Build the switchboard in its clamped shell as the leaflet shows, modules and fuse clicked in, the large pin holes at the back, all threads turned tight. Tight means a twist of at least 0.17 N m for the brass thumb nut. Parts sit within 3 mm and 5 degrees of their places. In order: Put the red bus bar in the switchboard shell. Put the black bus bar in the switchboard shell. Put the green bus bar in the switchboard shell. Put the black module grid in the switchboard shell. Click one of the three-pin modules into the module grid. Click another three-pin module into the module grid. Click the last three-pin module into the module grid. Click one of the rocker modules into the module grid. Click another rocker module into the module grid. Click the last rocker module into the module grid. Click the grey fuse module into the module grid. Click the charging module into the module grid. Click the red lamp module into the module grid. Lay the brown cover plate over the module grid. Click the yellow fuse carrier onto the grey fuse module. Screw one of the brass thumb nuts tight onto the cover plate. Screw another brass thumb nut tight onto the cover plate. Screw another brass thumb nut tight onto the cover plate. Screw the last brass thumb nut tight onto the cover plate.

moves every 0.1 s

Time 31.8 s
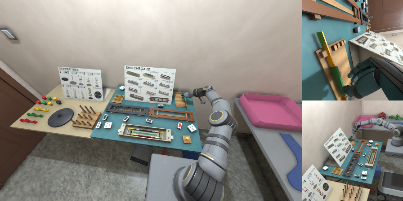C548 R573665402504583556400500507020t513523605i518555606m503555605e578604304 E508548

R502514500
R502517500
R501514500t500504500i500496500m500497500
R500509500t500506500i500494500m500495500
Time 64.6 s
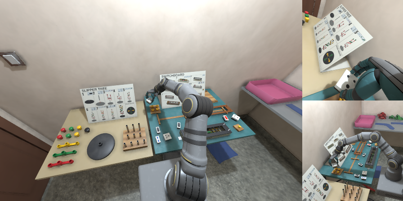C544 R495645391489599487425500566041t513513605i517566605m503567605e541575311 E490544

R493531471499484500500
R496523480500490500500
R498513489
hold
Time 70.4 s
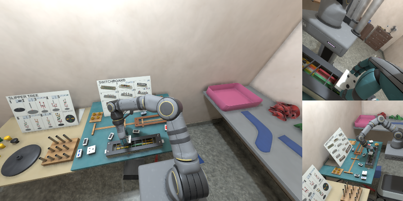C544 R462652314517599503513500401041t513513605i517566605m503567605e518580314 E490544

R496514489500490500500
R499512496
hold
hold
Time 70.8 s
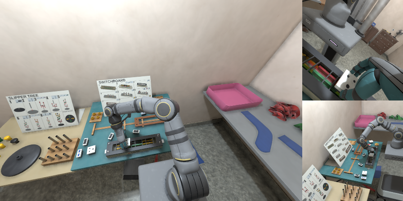C544 R461656312517599503519500402041t513513605i517566605m503567605e515582314 E490544

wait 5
R502499500
hold
hold
hold
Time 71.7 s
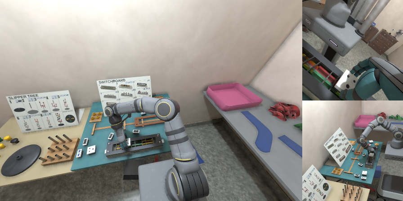C544 R461656312517599503518500402041t513513605i517566605m503567605e515582314 E490544

R501507501500499499500
R501513501501498498500
R500517501
R500515500
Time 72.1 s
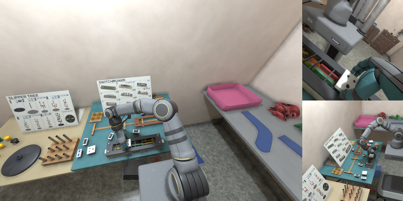C544 R461660312518598504520501402041t513513605i517566605m503567605e514584315 E490544

R500510500
hold
hold
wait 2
Rt500519496i501488498m500494499
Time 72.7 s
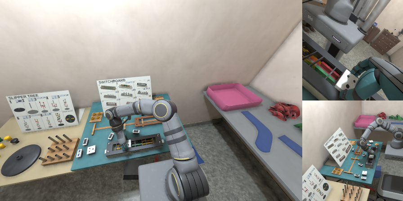C544 R461662312518598505520501402041t513513605i517566605m503567605e513585315 E490544

Rt500501500i500499500m500499500
Rt500499500i500501500m500501500
Rt500499500i499502500m500502500
Rt500499500i500502500m500502500
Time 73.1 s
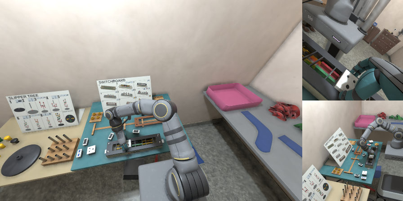C544 R461662312518598505520501402046t513510605i517568605m503568605e513585315 E490544

Rt500498500i500503500m500503500
Rt500491499i500508500m500507500
Rt500494500i500506500m500506500
Rt500496500i500503500m500503500
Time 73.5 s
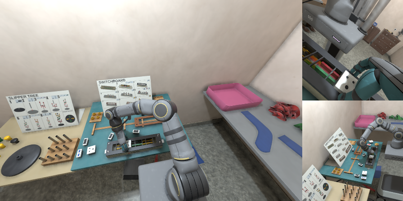C544 R461662312518598505520501402057t513505604i517575605m503574605e513585315 E490544

Rt500501500i501498500m500499500
hold
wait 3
R502499501499500503500
R503499501498500509500
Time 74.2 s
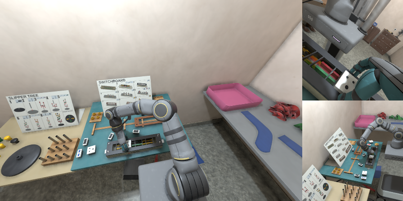C544 R461662312518598504520501402055t513506604i518573605m503573605e513585315 E490544

R504499501496500514500
R504499501496500515500
R503499501497500511500
hold
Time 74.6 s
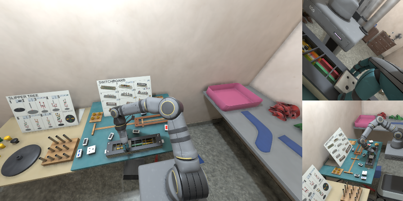C544 R461662312503600500520500402055t513506604i518573605m503573605e520583316 E490544

R501499500499500503500
hold
Rt500506500i500494500m500494500
Rt500511500i500489500m500489500
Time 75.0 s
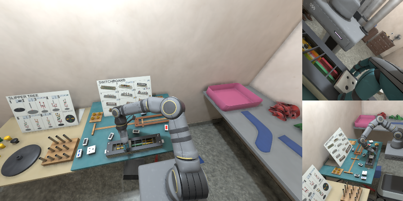C544 R461662312500600500520500402054t513506604i518572605m503572606e521583316 E490544

Rt500512500i500488500m500488500
Rt500503500i500498500m500499500
Rt501511499i499494499m501499499
Rt501506499i499498499m501501499
R501502501t500508499i500495499m500497499
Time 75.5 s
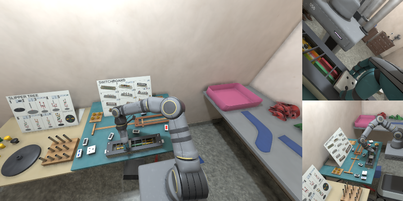C544 R461662312500600500520500402042t513512605i518566605m504567605e521583316 E490544

R501505500
R501508500
R500510500
R500512501
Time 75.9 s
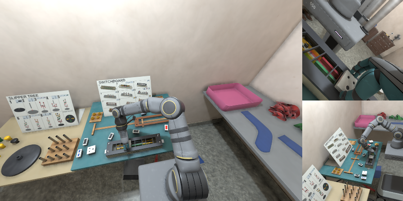C544 R461663312500600500520500402043t512511604i518567605m503567605e521584317 E490544

R500512501t501510499i500494500
R501510501t501512499i499493500m500496500
hold
R501506501t501514498i499491499m500495499
R501499501
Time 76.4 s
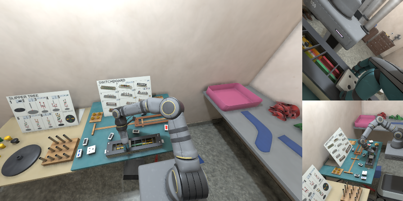C544 R461664312500600499520499402043t512511604i518566605m503567605e520584317 E490544

R501495501t501516498i500490499
Rt502517497m501494499
Rt502518497i500489498
hold
